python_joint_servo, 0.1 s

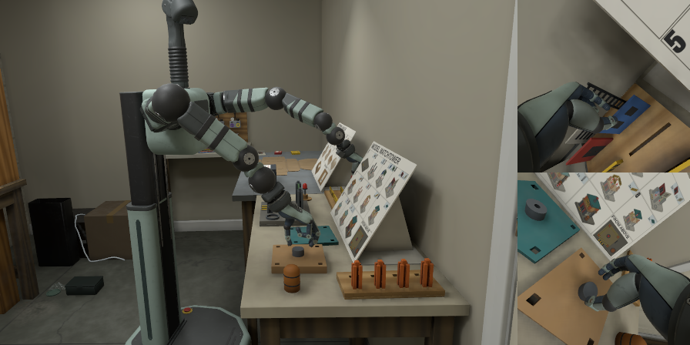R joints 114 61 27 97 14 8 -66, 521 -373 857, 0 1 -100, 99 14 0, 44, tips 13 11 105, 20 67 106, 5 67 105, -8 33 56. L joints 98 3 40 49 39 -3 -20, 700 142 899, -1 0 -100, -98 -18 1, 7, tips 12 -25 105, 13 -53 105, 6 -37 62, -8 -34 55. Torso joints 765. Base. Camera 627 -1350 1267, -21 95 -22, 98 21 -4
right.servo_j([1.998, 1.064, 0.480, 1.696, 0.250, 0.141, -1.156])
right.gripper.move(0.044)
right.move_thumb(0.013, 0.011, 0.105)
right.move_index(0.020, 0.067, 0.106)
right.move_middle(0.005, 0.067, 0.105)
right.move_ring(-0.008, 0.033, 0.056)
left.servo_j([1.719, 0.059, 0.692, 0.847, 0.675, -0.060, -0.348])
left.gripper.move(0.007)
left.move_thumb(0.012, -0.025, 0.105)
left.move_index(0.013, -0.053, 0.105)
left.move_middle(0.006, -0.037, 0.062)
left.move_ring(-0.008, -0.034, 0.055)
torso.move(0.765)
base.move(0.000, 0.000, 0.000)

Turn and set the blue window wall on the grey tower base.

right.move_middle(0.005, 0.068, 0.105)
left.servo_j([1.678, 0.055, 0.679, 0.837, 0.637, -0.027, -0.348])
left.move_index(0.012, -0.053, 0.105)
